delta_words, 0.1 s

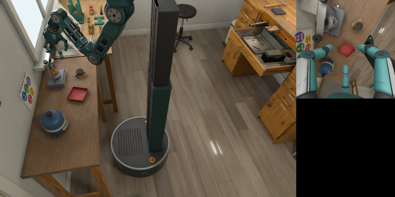R -510 773 983, 0 100 0, 100 0 1, 74, tips 0 -46 153, 39 22 153, -40 23 153. Base. Camera 1048, 2 77 64, 100 -2 0

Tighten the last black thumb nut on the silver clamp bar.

done
